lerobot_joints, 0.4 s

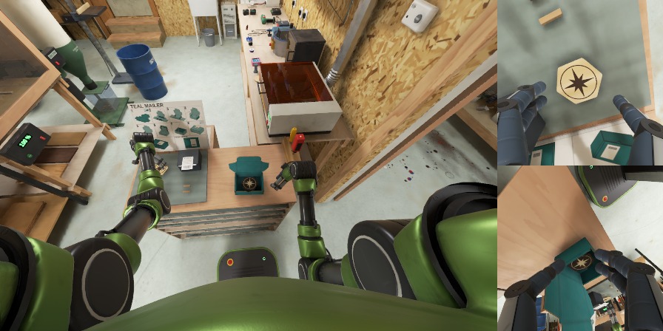R joints 3 -9 120 2 -77 -142, 459 -179 1006, 3 42 -91, -84 50 21, 43, tips 0 -31 145, 12 30 146, -12 30 146. L joints 20 34 57 -29 -63 -129, 659 482 961, -1 -1 -100, 44 90 -2, 99, tips 0 59 146, 12 -58 147, -12 -57 147. Torso joints 770. Base. Camera 102 -5 1761, 52 -5 -85, -9 -100 0
{"right_j1.pos": 3.3, "right_j2.pos": -9.0, "right_j3.pos": 120.1, "right_j4.pos": 1.9, "right_j5.pos": -77.2, "right_j6.pos": -141.9, "right_grip.pos": 34, "right_thumb_x.pos": 0.0, "right_thumb_y.pos": -30.7, "right_thumb_z.pos": 145.3, "right_index_x.pos": 11.5, "right_index_y.pos": 29.6, "right_index_z.pos": 146.4, "right_middle_x.pos": -11.5, "right_middle_y.pos": 29.8, "right_middle_z.pos": 146.4, "left_j1.pos": 20.2, "left_j2.pos": 33.7, "left_j3.pos": 57.0, "left_j4.pos": -29.1, "left_j5.pos": -63.4, "left_j6.pos": -129.4, "left_grip.pos": 79, "left_thumb_x.pos": 0.0, "left_thumb_y.pos": 58.8, "left_thumb_z.pos": 145.7, "left_index_x.pos": 11.5, "left_index_y.pos": -57.7, "left_index_z.pos": 146.8, "left_middle_x.pos": -11.5, "left_middle_y.pos": -57.4, "left_middle_z.pos": 147.0, "t1.pos": 769.8, "forward.pos": 0.0, "left.pos": 0.0, "turn_left.pos": 0.0}

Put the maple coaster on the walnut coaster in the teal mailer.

{"right_j1.pos": 3.3, "right_j2.pos": -9.0, "right_j3.pos": 120.1, "right_j4.pos": 1.9, "right_j5.pos": -77.2, "right_j6.pos": -141.9, "right_grip.pos": 35, "right_thumb_x.pos": 0.0, "right_thumb_y.pos": -30.9, "right_thumb_z.pos": 145.2, "right_index_x.pos": 11.5, "right_index_y.pos": 30.0, "right_index_z.pos": 146.5, "right_middle_x.pos": -11.5, "right_middle_y.pos": 30.2, "right_middle_z.pos": 146.5, "left_j1.pos": 20.2, "left_j2.pos": 33.7, "left_j3.pos": 49.6, "left_j4.pos": -30.0, "left_j5.pos": -55.5, "left_j6.pos": -128.1, "left_grip.pos": 74, "left_thumb_x.pos": 0.0, "left_thumb_y.pos": 56.0, "left_thumb_z.pos": 145.7, "left_index_x.pos": 11.5, "left_index_y.pos": -54.9, "left_index_z.pos": 146.8, "left_middle_x.pos": -11.5, "left_middle_y.pos": -56.0, "left_middle_z.pos": 147.0, "t1.pos": 769.9, "forward.pos": 0.0, "left.pos": 0.0, "turn_left.pos": 0.0}
